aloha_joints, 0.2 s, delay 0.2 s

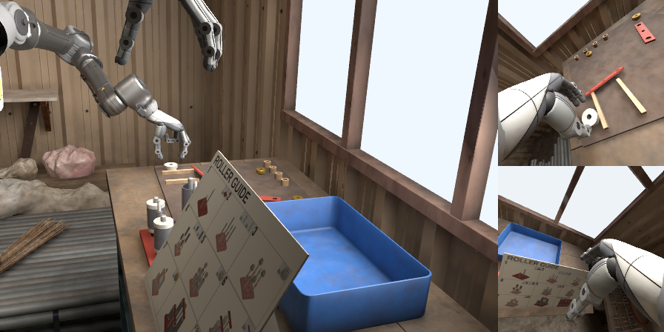R joints 66 82 -29 97 -101 91 -147, 596 -371 470, 0 0 -100, 100 -7 0, 104, tips 9 -10 133, 25 112 135, 7 113 135, -11 113 131. L joints 8 79 -47 132 14 -68 95, 472 416 63, 0 0 -100, -91 -41 0, 50, tips 13 -18 135, 26 -84 136, 7 -84 136, -11 -44 71. Torso joints 783. Base. Camera 715 -1088 569, 0 94 -33, 100 1 4
[0.142, 1.374, -0.827, 2.296, 0.242, -1.191, 1.654, 0.48, 0.013, -0.018, 0.135, 0.026, -0.084, 0.136, 0.007, -0.084, 0.136, -0.011, -0.044, 0.071, 1.153, 1.430, -0.498, 1.700, -1.758, 1.589, -2.571, 1.00, 0.009, -0.010, 0.133, 0.025, 0.112, 0.135, 0.007, 0.113, 0.135, -0.011, 0.113, 0.131, 0.783, 0.000, 0.000, 0.000]

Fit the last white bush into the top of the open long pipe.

[0.132, 1.355, -0.834, 2.271, 0.220, -1.176, 1.652, 0.46, 0.013, -0.020, 0.135, 0.026, -0.083, 0.136, 0.007, -0.082, 0.136, -0.011, -0.043, 0.070, 1.153, 1.430, -0.498, 1.700, -1.758, 1.589, -2.571, 1.00, 0.009, -0.010, 0.133, 0.025, 0.112, 0.135, 0.007, 0.113, 0.135, -0.011, 0.113, 0.131, 0.783, 0.000, 0.000, 0.000]
